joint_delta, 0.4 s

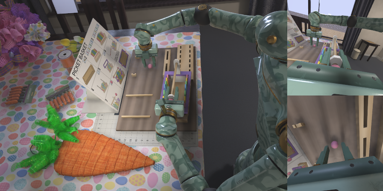R joints 102 44 -97 57 -116 98 -106, 642 -401 41, -1 0 -100, -100 1 1, 40. L joints 69 25 -68 96 -54 37 -86, 496 -105 164, -7 -100 0, -100 7 0, 25. Torso joints 195. Base. Camera 390 654 1011, 20 -64 -74, -98 -11 -16

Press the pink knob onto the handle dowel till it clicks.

R483496504486504481498500 L499499501500501501498475 B500500500
